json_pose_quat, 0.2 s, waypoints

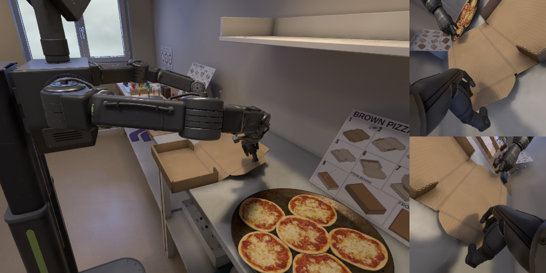R 625 -175 936, 19 -17 -97, 21 97 -13, 31, tips 13 9 91, 13 70 91, 5 36 62, -8 34 56, -18 33 50. L 627 169 935, 19 17 -97, -20 97 14, 32, tips 13 -9 91, 13 -70 92, 5 -36 62, -8 -34 55, -18 -33 50. Base. Camera 133 -840 1380, 38 83 -40, 91 -41 0
{"right": {"position": [0.625, -0.175, 0.936], "rotation": [0.103, 0.101, 0.987, -0.078], "gripper": 0.031, "thumb": [0.013, 0.009, 0.091], "index": [0.013, 0.070, 0.091], "middle": [0.005, 0.036, 0.062], "ring": [-0.008, 0.034, 0.056], "little": [-0.018, 0.033, 0.050]}, "left": {"position": [0.627, 0.169, 0.935], "rotation": [0.101, -0.091, 0.988, 0.079], "gripper": 0.032, "thumb": [0.013, -0.009, 0.091], "index": [0.013, -0.070, 0.092], "middle": [0.005, -0.036, 0.062], "ring": [-0.008, -0.034, 0.055], "little": [-0.018, -0.033, 0.050]}, "base": [0.000, 0.000, 0.000]}

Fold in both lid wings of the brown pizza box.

{"right": {"position": [0.625, -0.177, 0.925], "rotation": [0.136, 0.117, 0.984, 0.010], "middle": [0.005, 0.036, 0.063], "little": [-0.018, 0.033, 0.049]}, "left": {"position": [0.627, 0.170, 0.925], "rotation": [0.138, -0.103, 0.985, -0.011], "thumb": [0.013, -0.008, 0.091], "middle": [0.005, -0.036, 0.063], "ring": [-0.009, -0.034, 0.055]}}
